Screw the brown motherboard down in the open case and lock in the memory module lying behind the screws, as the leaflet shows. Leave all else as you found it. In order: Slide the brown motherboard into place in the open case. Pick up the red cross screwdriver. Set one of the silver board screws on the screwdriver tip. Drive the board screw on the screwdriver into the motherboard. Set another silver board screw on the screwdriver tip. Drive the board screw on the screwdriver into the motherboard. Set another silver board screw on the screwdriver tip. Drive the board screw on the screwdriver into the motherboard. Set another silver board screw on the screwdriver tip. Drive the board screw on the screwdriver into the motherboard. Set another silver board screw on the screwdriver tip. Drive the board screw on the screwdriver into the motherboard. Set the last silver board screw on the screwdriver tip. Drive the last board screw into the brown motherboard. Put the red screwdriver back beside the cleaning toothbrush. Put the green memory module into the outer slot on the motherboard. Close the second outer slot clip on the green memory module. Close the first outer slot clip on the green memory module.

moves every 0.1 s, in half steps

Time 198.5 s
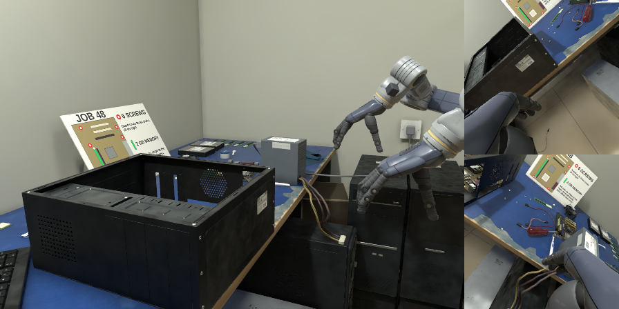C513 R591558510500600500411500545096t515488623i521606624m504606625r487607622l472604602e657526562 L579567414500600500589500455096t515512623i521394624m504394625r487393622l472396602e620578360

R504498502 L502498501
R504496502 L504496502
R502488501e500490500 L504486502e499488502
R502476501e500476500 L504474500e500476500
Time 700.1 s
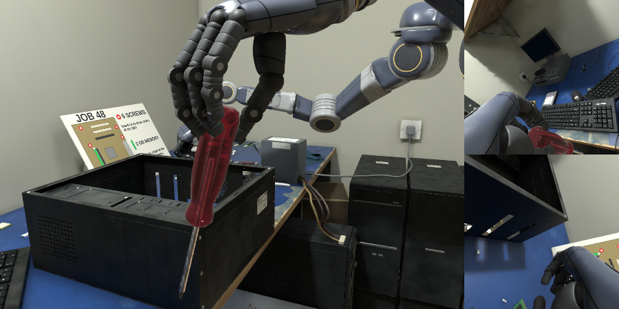C513 R467573530489596525409500460007t517531606i518563608m506544574r490540566l479539559e572536525 L501513332474596490592528527022t515470624i522435624m505432625r488441621l472435609e582519300

R495568506
R496558507 Lt507463482r500501500
R497550505
R498536504
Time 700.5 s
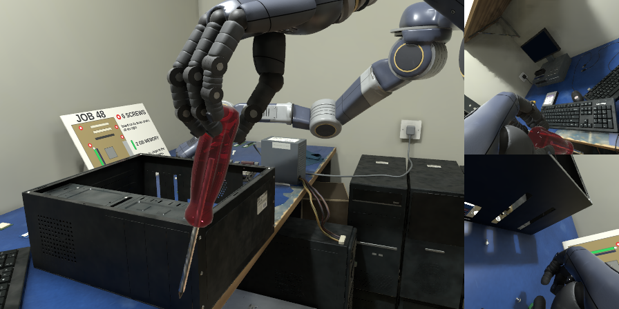C513 R466587532489596525408500460007t517531606i518563608m506544574r490540566l479539559e571540521 L501513332474596490592528527022t515470624i522435624m505432625r488441621l472435609e582519300

R499526502 Lr500499500
R502514501
hold
hold
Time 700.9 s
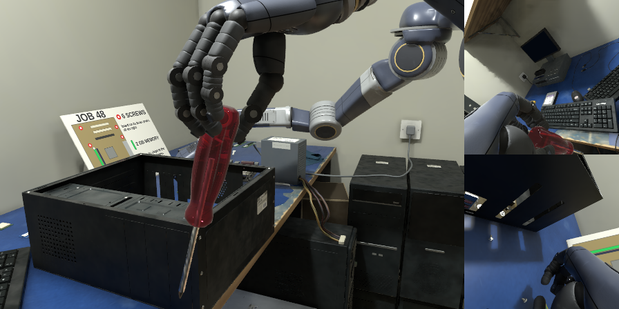C513 R465590532489596525408500460007t517531606i518563608m506544574r490540566l479539559e570540520 L501513332474596490592528527022t515470624i522435624m505432625r488440621l472435609e582519300

Lt507463482r500502499
R502500501
R499516506
R495532513500498500500
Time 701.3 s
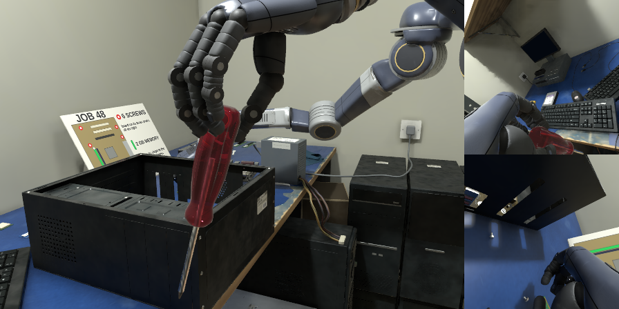C513 R465593533489596525408500460007t517531606i518563608m506544574r490540566l479539559e570540520 L501513332474596490592528527022t518470624i522435624m505432625r488442620l472435609e582519300

R496542516
R498544512502498501500
R500538509
R500526504
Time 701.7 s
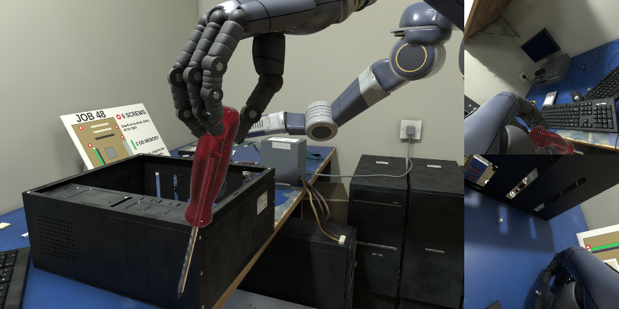C513 R464602535489596525409500459007t517531606i518563608m506544574r490540566l479539559e566540517 L500513332474596490592528527022t518470624i522435624m505433625r488442620l472435609e582519300

R501512503
Lt503463482
hold
hold
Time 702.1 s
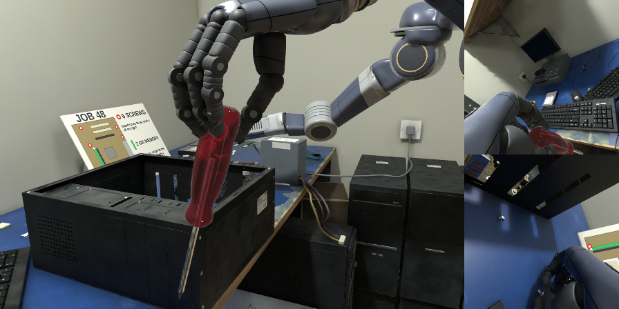C513 R464603536489596526409500459007t517531606i518563608m506544574r490540566l479539559e566540516 L501513332474596490592528527022t517470624i522435624m505432625r488442620l472435609e582519300

hold
hold
R504500500
R504502500
hold
R503502499
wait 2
R504502500t500504500i500496500
Rt500505500i500495500
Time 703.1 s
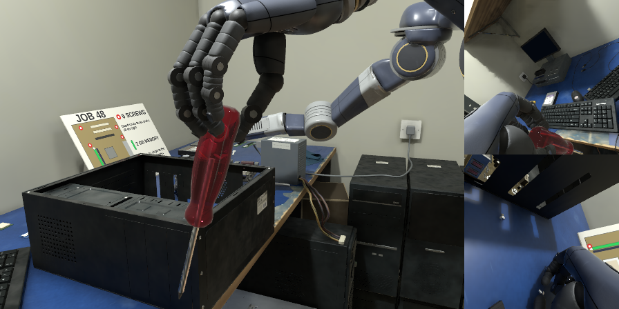C513 R463604535488596526409500459006t517532606i518563607m506544574r490540566l479539559e566540516 L501513332474596490592528527022t517470624i522435624m505432625r488442620l472435609e582519300

hold
Ri500496501
Ri500496501
R504502502t500501500i500496501
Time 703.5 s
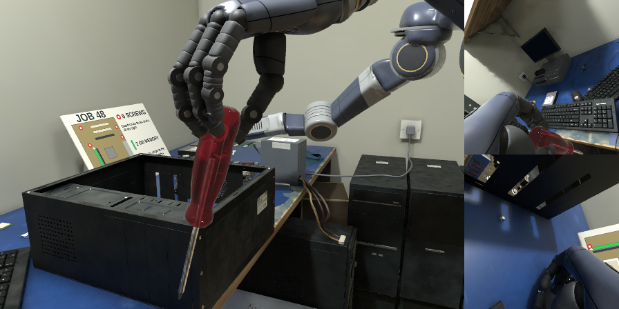C513 R463603535488596526409500459000t517536606i518557608m506544574r490540566l479539559e566540516 L501513332474596490592528527022t517470624i522435624m505432625r488442620l472435609e582519300

Rt500502500i500495500
Rt500503500i500495500
Rt500503500
Rt500500499i500499499 Lt503463482m500518491
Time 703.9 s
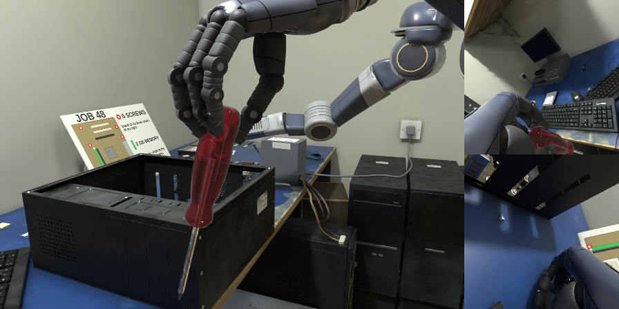C513 R463603535488596526409500459000t517537607i519554608m506544574r490540566l479539559e565540516 L501513332474596490592528527022t517470624i522435624m505432625r488442620l472435609e582519300

Rt501502497i501497498m500500497r500501498l500500498
Rr500500497l501500497
R504504502t501504498i501496498m500500497
R504504500i500496499m500500497r500500497l501501497
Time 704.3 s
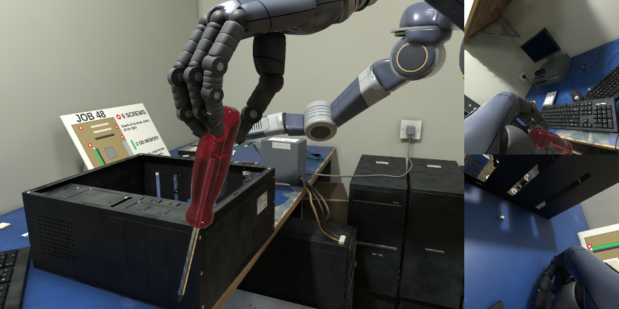C513 R463604536488596526409500459000t518537606i519554607m506544571r490540563l479539557e565540516 L501513332474596490592528527021t517470624i522435624m503433625r488442620l472435609e582519300

Rm500500497r500500497
Rm500500497l500500498
R505506503t500504498m500500497r500500497l500500498
Lt502463483
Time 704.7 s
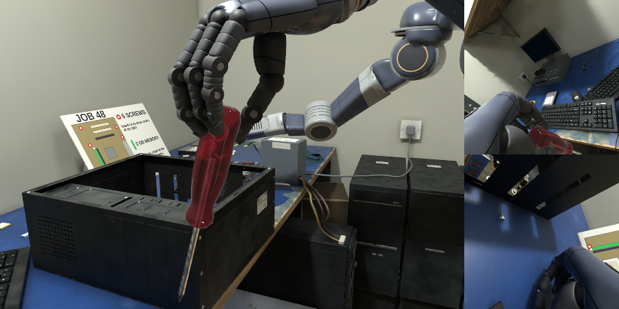C513 R463604535488596526409500459000t518537606i519554607m506544567r491540560l479540554e565540516 L501513332474596490592528527021t517470624i522435624m503433625r488442620l472435609e582519300

Rm500500497r499501498
Rm500501498l500501499
hold
R502498501500500500500
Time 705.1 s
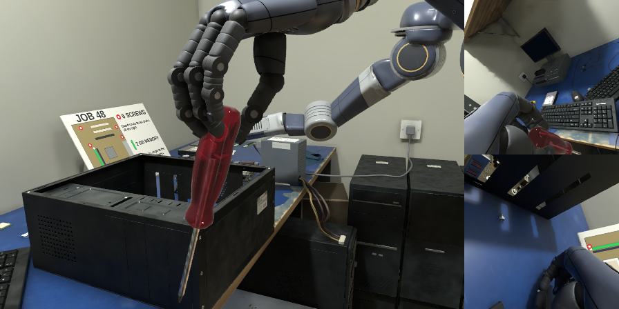C513 R463603535488596526409500459000t518537606i519554608m506545565r490541558l478541553e565540516 L501513332474596490592528527022t516470624i521435624m503433625r488442620l472435609e582519300

R504494502r500501499
R505490503
R504484500t500502499i500498498r500501500
R503480499m500499501r500501501l500500501
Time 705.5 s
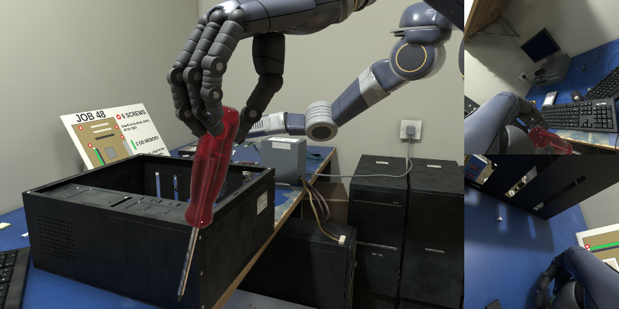C513 R464601536488596526409500459000t517537606i519554608m506545565r490542558l478541553e566540517 L501513332474596490592528527022t516470624i521435624m503433625r488442620l472435609e582519300

R503474499m500499502r500500502
R503468499i500498499l500500502
R502460501m500500502
R502458501498500499500
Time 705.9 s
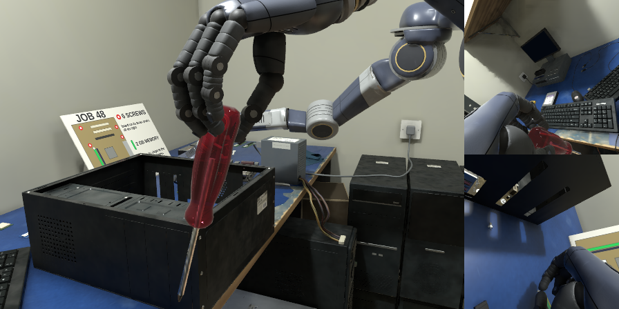C513 R464594536488596525409500459000t517537606i519554608m506544567r490541560l478541554e567540519 L501513332474596490592528527022t516470624i521435624m503433625r488442620l472435609e582519300

R503474499
hold
R504498502
hold
